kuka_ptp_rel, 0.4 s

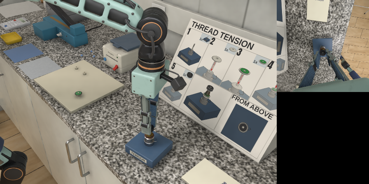R joints 21 61 8 50 -7 70 20, 664 -211 106, -1 0 -100, -58 -82 1, 23. Torso joints 378. Base. Camera 551 -778 621, 12 81 -58, 99 -15 0

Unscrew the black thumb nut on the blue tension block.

PTP_REL {A1 3.05, A2 0.36, A3 7.36, A4 0.41, A5 -6.81, A6 0.06, A7 -41.47}
GRIP(13.7)
